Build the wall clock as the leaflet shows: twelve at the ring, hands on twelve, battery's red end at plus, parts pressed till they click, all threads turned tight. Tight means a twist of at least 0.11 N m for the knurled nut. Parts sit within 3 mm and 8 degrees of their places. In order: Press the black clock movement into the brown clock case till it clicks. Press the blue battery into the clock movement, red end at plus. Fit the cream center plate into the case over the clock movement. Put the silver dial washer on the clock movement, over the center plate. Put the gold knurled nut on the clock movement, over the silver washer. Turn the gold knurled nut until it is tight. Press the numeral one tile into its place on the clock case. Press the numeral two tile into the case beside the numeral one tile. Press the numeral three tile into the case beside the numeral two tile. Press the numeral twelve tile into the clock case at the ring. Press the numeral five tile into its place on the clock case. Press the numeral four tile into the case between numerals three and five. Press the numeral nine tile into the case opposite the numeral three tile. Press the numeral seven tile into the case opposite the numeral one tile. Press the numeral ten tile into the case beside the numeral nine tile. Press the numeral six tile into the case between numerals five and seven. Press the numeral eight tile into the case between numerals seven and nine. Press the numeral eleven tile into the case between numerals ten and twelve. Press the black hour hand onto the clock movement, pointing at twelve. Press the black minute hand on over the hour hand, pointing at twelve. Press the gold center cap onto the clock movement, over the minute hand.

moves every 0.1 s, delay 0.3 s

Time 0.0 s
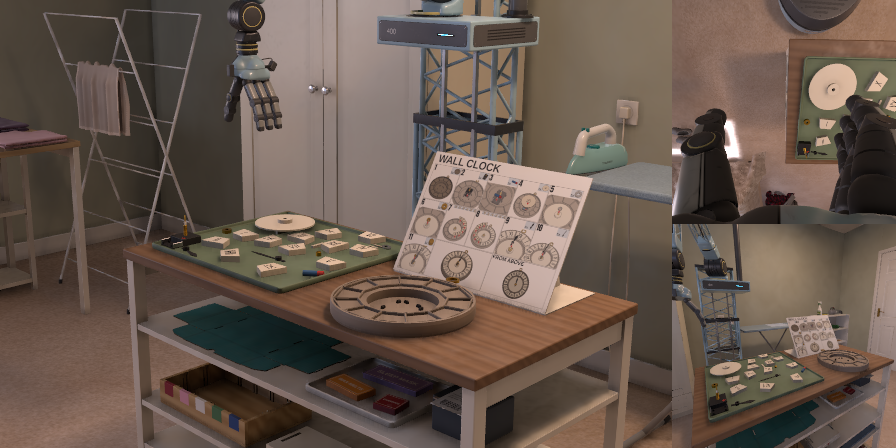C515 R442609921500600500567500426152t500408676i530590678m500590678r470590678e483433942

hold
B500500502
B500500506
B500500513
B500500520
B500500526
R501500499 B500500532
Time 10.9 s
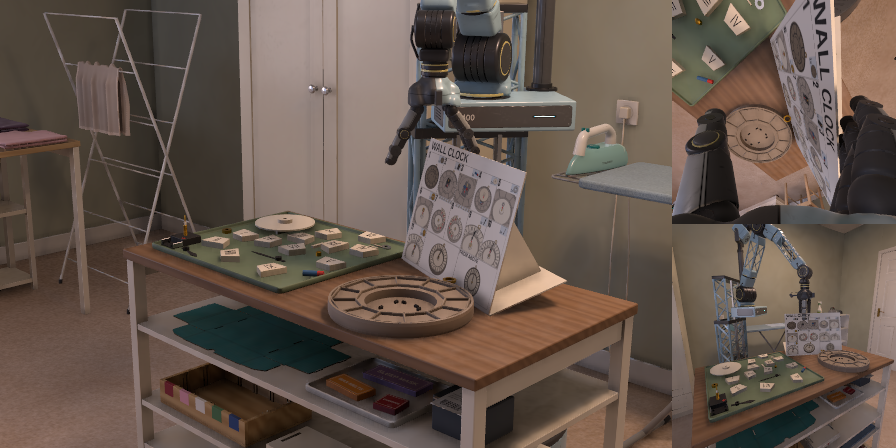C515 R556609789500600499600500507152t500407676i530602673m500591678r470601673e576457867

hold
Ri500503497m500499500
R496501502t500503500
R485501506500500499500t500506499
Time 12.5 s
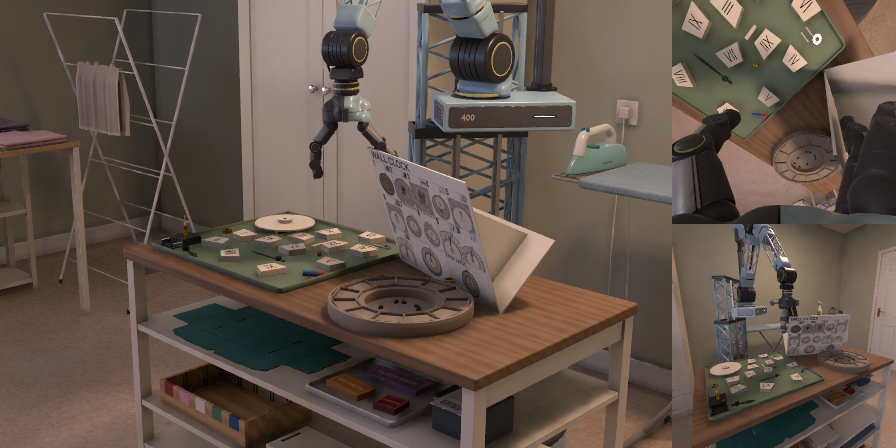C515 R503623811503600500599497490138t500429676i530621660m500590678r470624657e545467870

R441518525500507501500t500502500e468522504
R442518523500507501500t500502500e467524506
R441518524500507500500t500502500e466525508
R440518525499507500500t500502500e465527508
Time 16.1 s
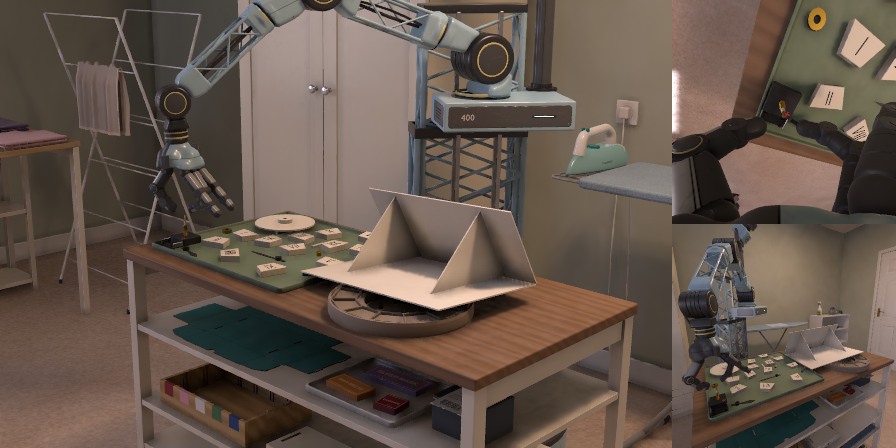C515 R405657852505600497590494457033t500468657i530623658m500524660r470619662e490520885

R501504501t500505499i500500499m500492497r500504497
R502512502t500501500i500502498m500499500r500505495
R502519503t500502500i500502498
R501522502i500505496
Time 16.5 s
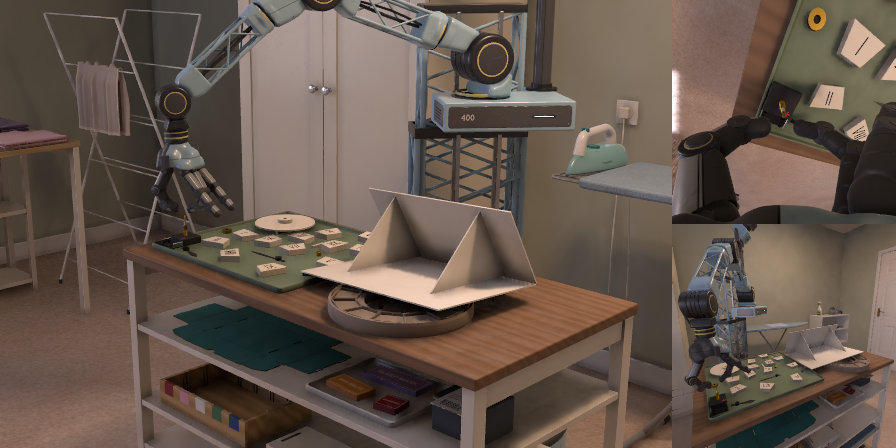C515 R405657852505600497590494457025t500473658i530623659m500522660r470619662e490521885

R501521501t500502500i500503497m500500501
R500517500t500501500m500499500
R500513500t500502499i500499501m500496499r500498502
R500508500t500503500i500501499m500498500r500501500
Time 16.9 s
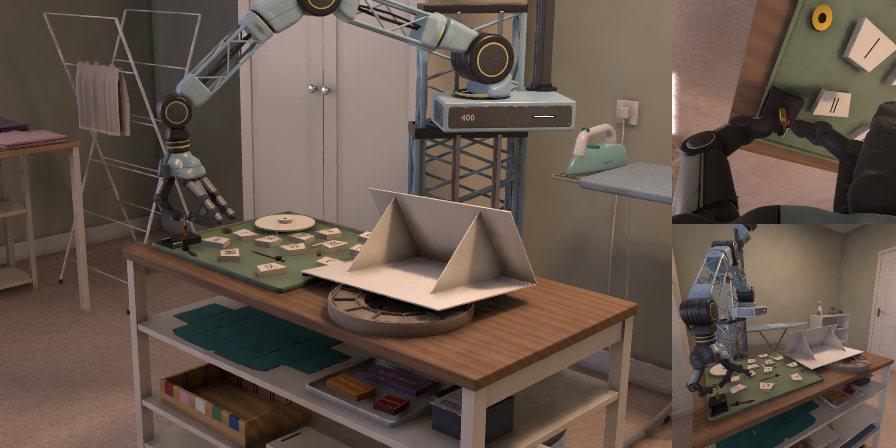C515 R406665852506600497590494457022t500475658i530623659m500520660r470624657e488526885

R501504500t500501500m500499500r500500501
R501501500t500502499i500498502m500498499r500496504
Rt500502500i500502498m500499500r500499500
Rt500501500
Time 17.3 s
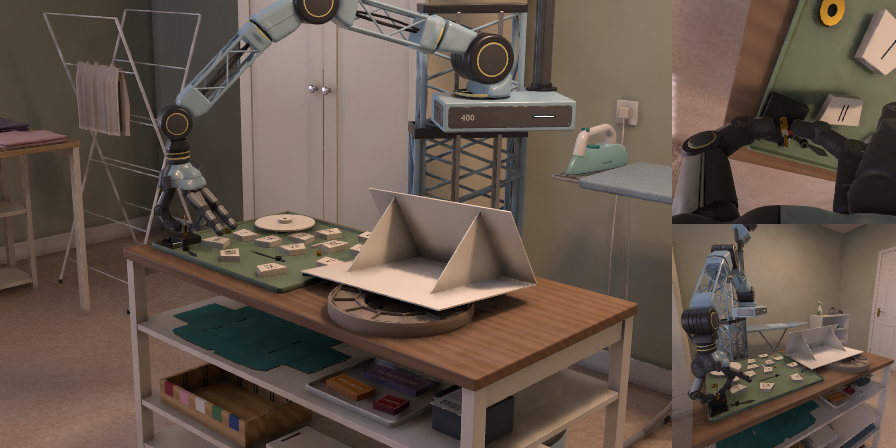C515 R406670852505600497590494457017t500477658i530624658m500518660r470625657e487529885

Rt500501500i500500499m500498500r500499500
Rt500502500i500503497m500498500r500504496
Rt500505500i500503497m500496500
Rm500496501
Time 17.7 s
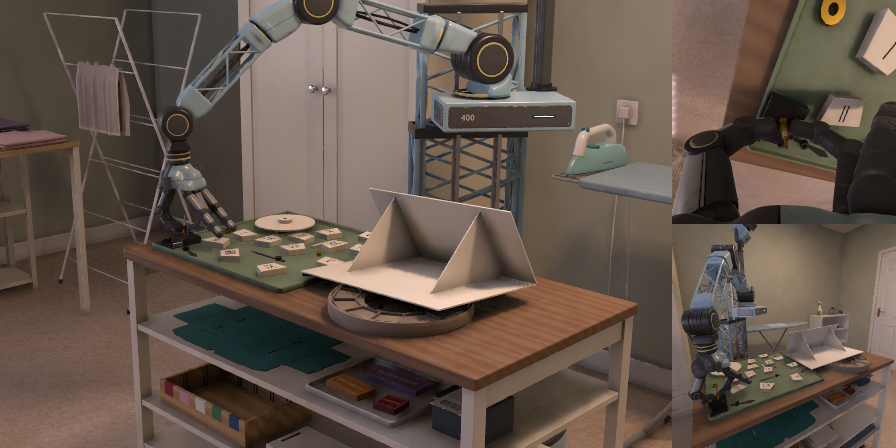C515 R406670852505600497590494457015t500479658i530622659m500517660r470620661e487529885

Rt500505500m500496500
Rt500504500m500500501
Rt500499500m500499499
Rt500500499i500502499m500497498r500503498
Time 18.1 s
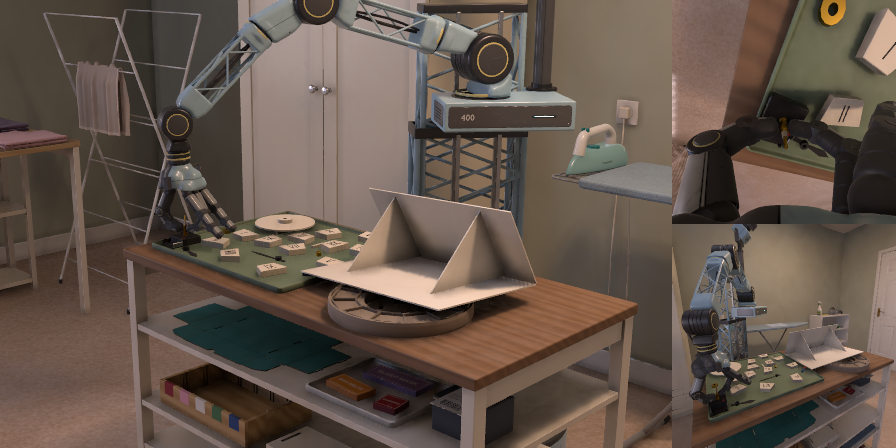C515 R406670852505600497590494457008t500482658i530620661m500514660r470619662e487529885

Ri500499500r500501500
Rt500501499i500498502m500496499r500499501
Ri500495504r500497502
Ri500492506r500497502
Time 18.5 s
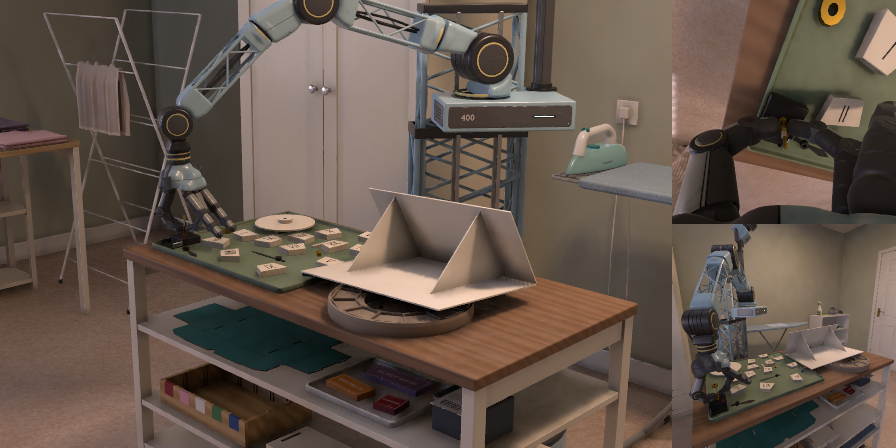C515 R406670852505600497590494457007t500483658i530621660m500513660r470620661e487529885

Ri500495503
R500497500i500497502r500496503
R501494500i500497502r500494504
R504487497
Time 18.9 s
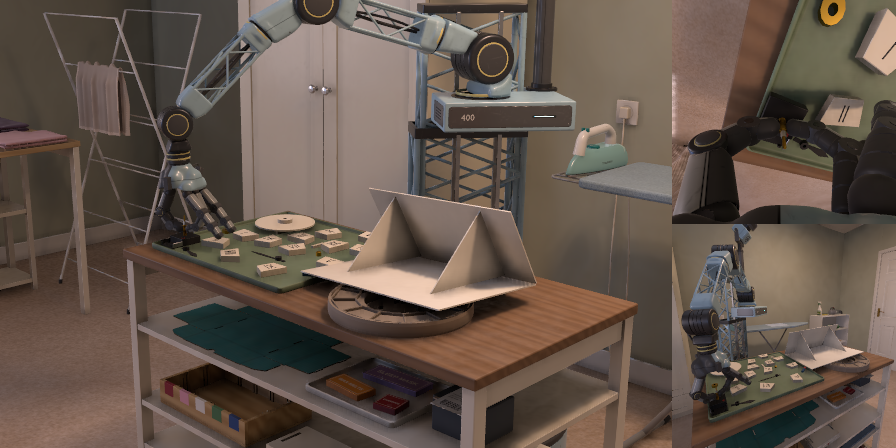C515 R406670852505600497590494457006t500483657i530614665m500512660r470617663e487529885

R509480491
R522480478
R536485466
R545491457
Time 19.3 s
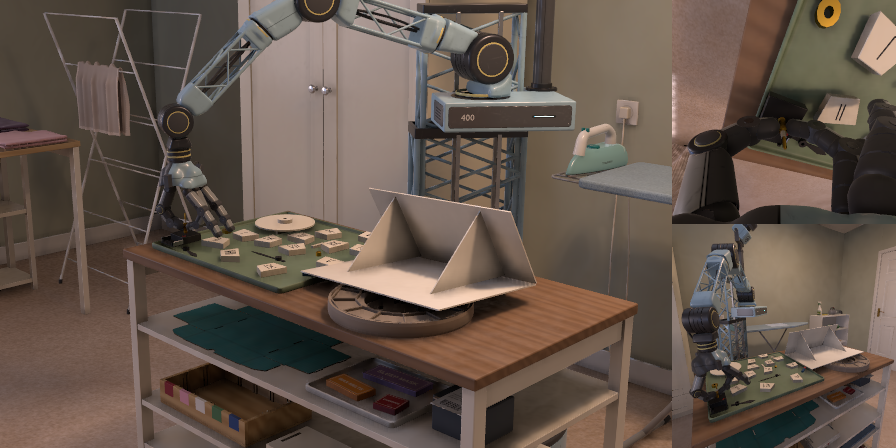C515 R407666851505600497590494457006t500483658i530611667m500512660r470611667e489524884

R548496454
R548498454500499499500e523484470
R548498454
R548498454
